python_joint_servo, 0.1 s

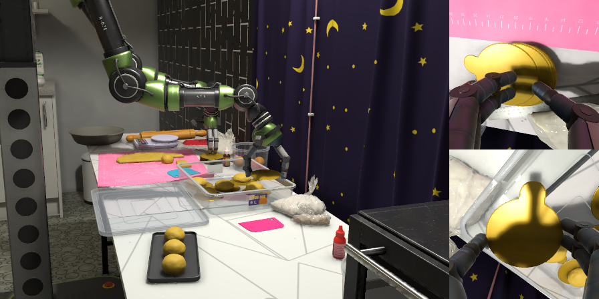R joints 19 12 79 -17 -53 -153, 568 -416 844, 0 0 -100, -76 65 0, 89, tips 0 -54 145, 12 52 147, -12 52 147. L joints -13 24 54 -28 -82 -80, 587 127 795, -3 -20 -98, 14 97 -21, 19, tips 0 19 145, 12 -18 146, -12 -18 146. Torso joints 722. Base. Camera -53 -1649 1232, 36 91 -22, 93 -36 1
right.servo_j([0.330, 0.204, 1.375, -0.298, -0.931, -2.671])
right.gripper.move(0.089)
right.move_thumb(0.000, -0.054, 0.145)
right.move_index(0.012, 0.052, 0.147)
right.move_middle(-0.012, 0.052, 0.147)
left.servo_j([-0.228, 0.423, 0.937, -0.494, -1.425, -1.396])
left.gripper.move(0.019)
left.move_thumb(0.000, 0.019, 0.145)
left.move_index(0.012, -0.018, 0.146)
left.move_middle(-0.012, -0.018, 0.146)
torso.move(0.722)
base.move(0.000, 0.000, 0.000)

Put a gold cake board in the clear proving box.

right.servo_j([0.330, 0.204, 1.370, -0.299, -0.927, -2.670])
right.gripper.move(0.074)
right.move_thumb(0.000, -0.051, 0.145)
right.move_index(0.012, 0.049, 0.147)
right.move_middle(-0.012, 0.049, 0.147)
left.servo_j([-0.229, 0.424, 0.933, -0.493, -1.424, -1.394])
left.gripper.move(0.021)
left.move_thumb(0.000, 0.021, 0.146)
